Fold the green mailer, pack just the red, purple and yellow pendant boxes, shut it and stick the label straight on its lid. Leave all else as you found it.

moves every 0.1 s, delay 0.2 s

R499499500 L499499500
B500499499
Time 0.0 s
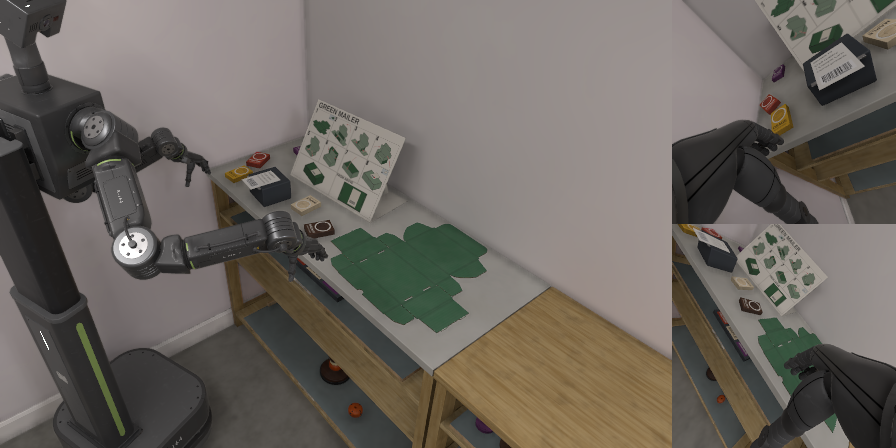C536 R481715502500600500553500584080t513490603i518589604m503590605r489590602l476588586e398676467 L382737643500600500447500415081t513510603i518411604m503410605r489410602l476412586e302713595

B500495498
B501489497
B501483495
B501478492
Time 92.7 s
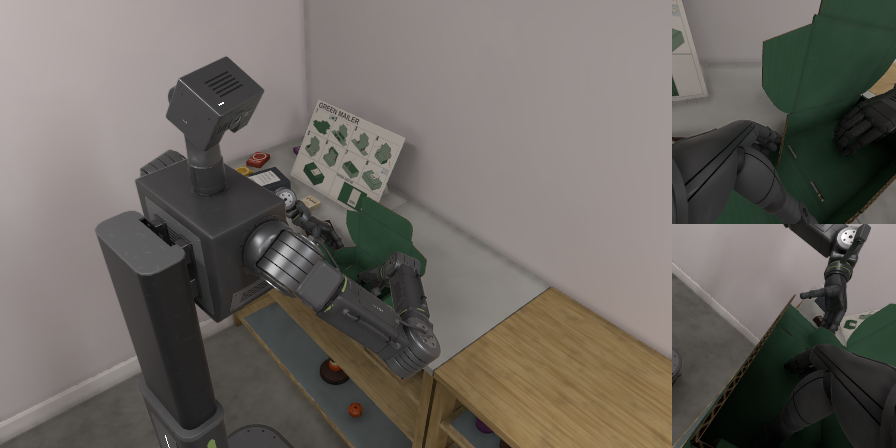C536 R524758521498600504439495579080t513486601i517588605m503590605r489590602l477587586e539705430 L494747554522569431416477450081t513511603i518407603m503410605r489410602l477413586e395715550

L496505493507499490500
L499507497509498485500i500504501
L501508498509497484500
Rt499500500 L506506500507494488500
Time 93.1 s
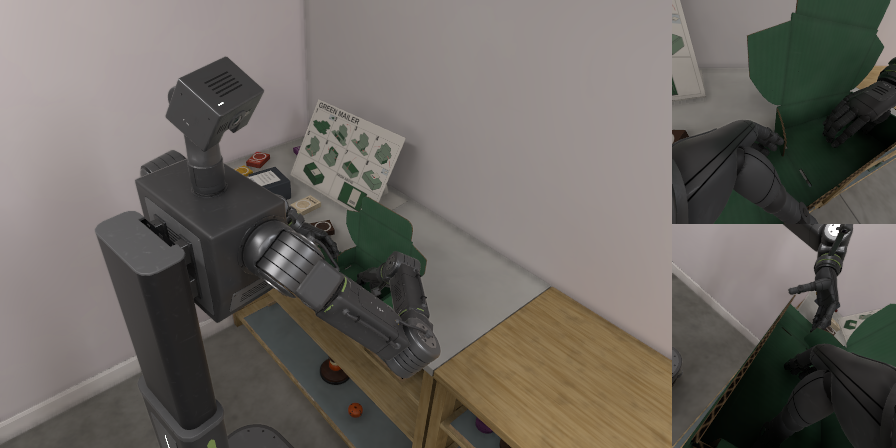C536 R524758521498600504439495579080t513486601i517588605m503590605r489590602l477587586e539705430 L491749550527570435415486449081t513510603i518411604m503410605r489410602l477413586e388716546

L513503502504491494500i500503501
L520501503501489498500i501503501
Rt500501501 L524500502500487500500i501503501
Rt500503502 L525499496500489500500t501498501
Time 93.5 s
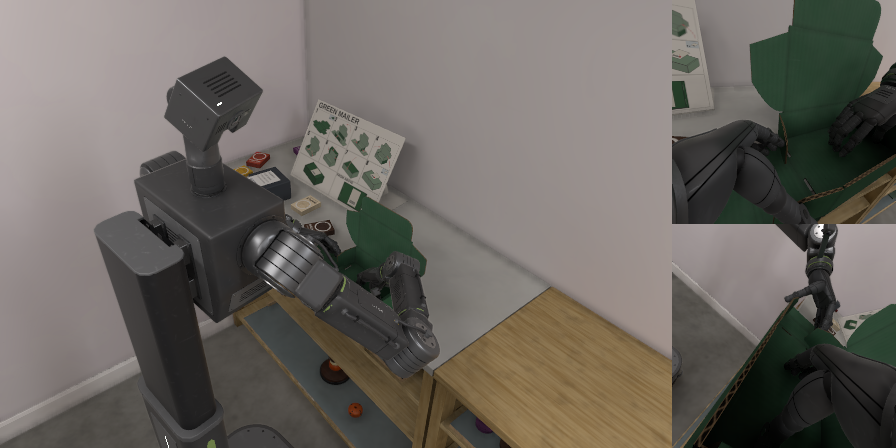C536 R524758521498600504439496579080t512486601i517588605m503589605r489590602l477587586e539705430 L494750551541571443419501442081t512512603i517415605m503410605r489410602l477413586e386719541

L523499488500492500500t502497501i500502500
Rt501504502m500498501 L522499482500495500500
L521499479500496500500t505498501i501500500
Rt501505502 L519500479i501501501
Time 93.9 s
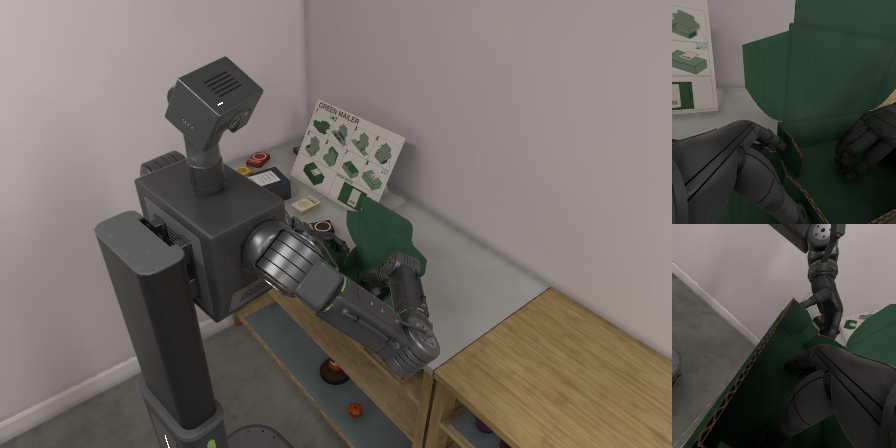C536 R524758521498600504439496579080t512487601i517588605m503589605r489590602l477587586e539705430 L502750550548571448426501433081t509511603i517419606m503410605r489410602l477413586e392723535

L516500481500498500500t506499501i501502501
L511499487t504501500i500496499
Rt500504501 Li500492498
Rt500503501 Lt502502499
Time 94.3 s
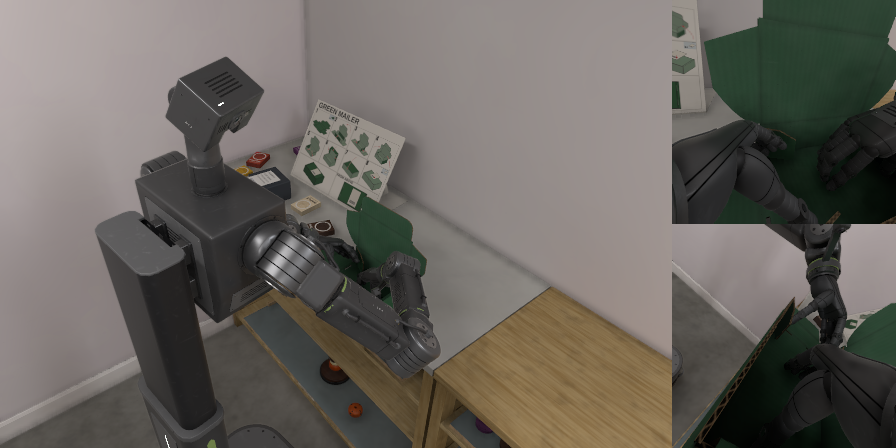C536 R525758521498600504439496579080t513487602i517588605m503591605r489590602l477587586e539705430 L508750543549571450428501430079t514508604i518420607m503411605r489410602l477413586e398726528

Lt501503499i500495499m501498500
Rt500502500m500496502 Lt500503499
Rt500500499 L499500502t499503499
Rt500498499m500496503 L492500508t498503499
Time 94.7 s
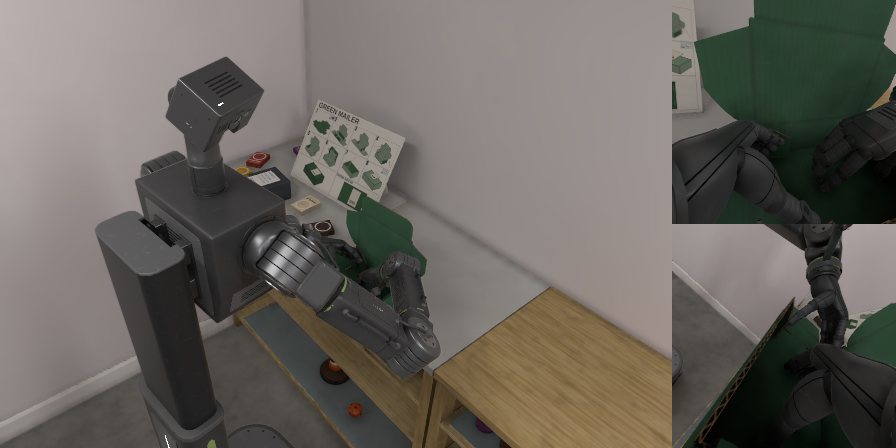C536 R525758521498600504439496579080t513488602i517588605m503591605r489590602l477587586e539705430 L509750542549571450428501430081t516509604i518412604m503411605r489410602l477413586e399727527

L484500517500502500500
L474500527500504500500t498502499m500499500
L467500535499506500500t498501499
Rm499496502 L460500535497509498500i500498499m500501500
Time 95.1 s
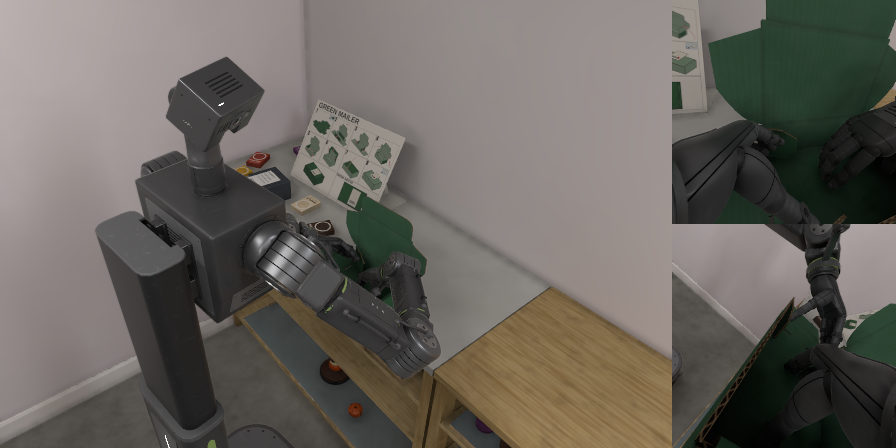C536 R525758521498600504439496579080t513487601i517588605m504590605r489590602l477587586e539705430 L506750545549571449427501431081t514511603i518412605m504410605r489410602l477413586e397726529

Rm499496502 L456498531495511497500t499500500e465473533
L453497526492512495500t500499501e466475525
Re502498504 L451496521489512495500i500498499e470479515
L450497514485507496500
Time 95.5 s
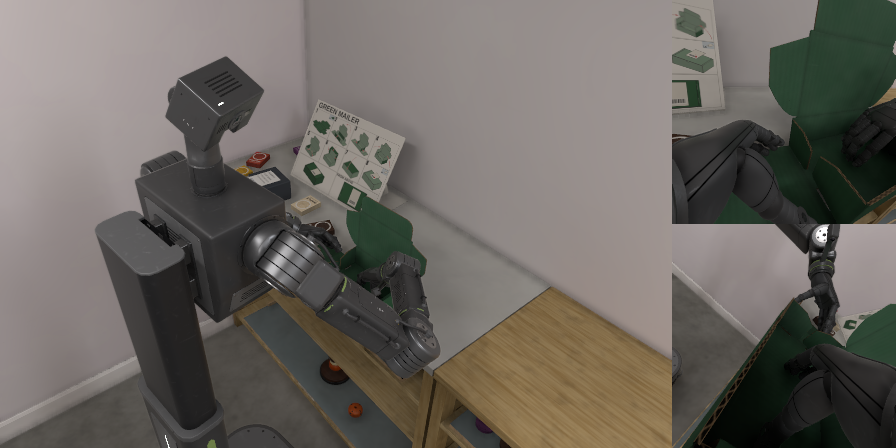C536 R524758521498600504439495579080t513486601i517588605m503590606r489590602l477587586e539705430 L492749557544568441420500440081t512512603i518413605m504410605r489410602l477413586e386718541

L449498508482500499500
Rt499500500m500496501 L449501503480495501500
L449503501479493502500
Rm500497501 L455507500480494502500
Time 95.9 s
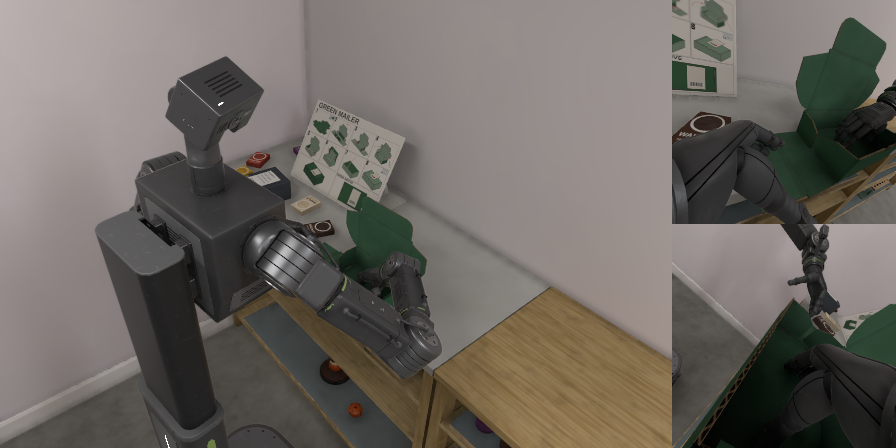C536 R524758521498600504439495579080t512486601i517588605m503589606r489590602l477587586e539704430 L474748561543554428416493445081t512511603i518415605m504410605r489410602l477413586e374712544

L464513500483495502500
L480523499489497502500
L494532499
L502534498
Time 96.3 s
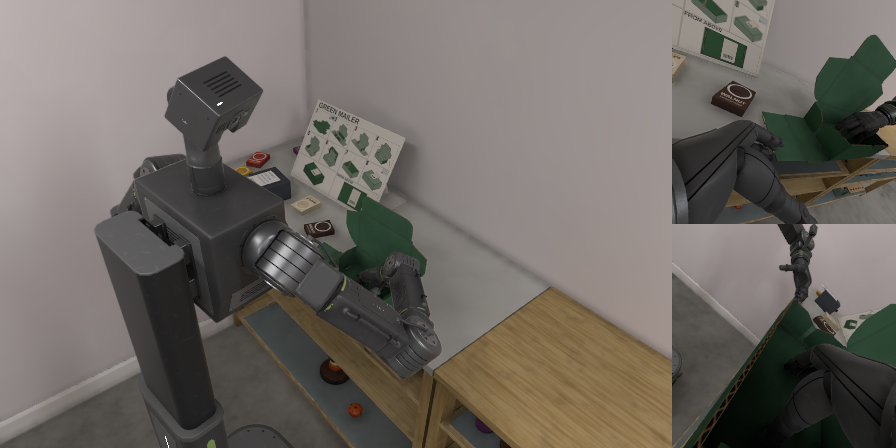C536 R524758521498600504439496579080t512486601i517588605m503589605r489590602l477587586e539704430 L459751561547538421421478443081t512511603i518415605m504410605r489410602l477413586e364708539

Rt501500500 L504529498
Rm500497502 L503519499
hold
hold
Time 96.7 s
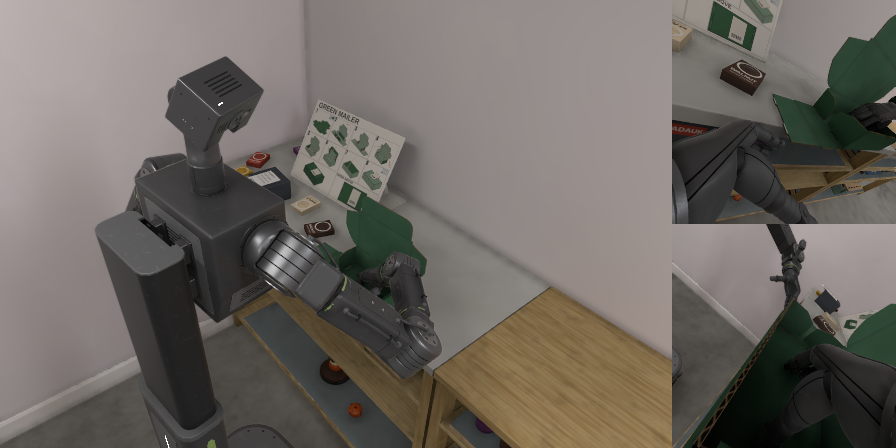C536 R524758521498600504439496579080t512486601i517588605m503590605r489590602l477587586e539704430 L459762561548536420421476443081t512511603i518415605m504410605r489410602l477413586e369713537

hold
hold
R500508499 L506500495500499500500
L513499490
Rm500497503 L516493487
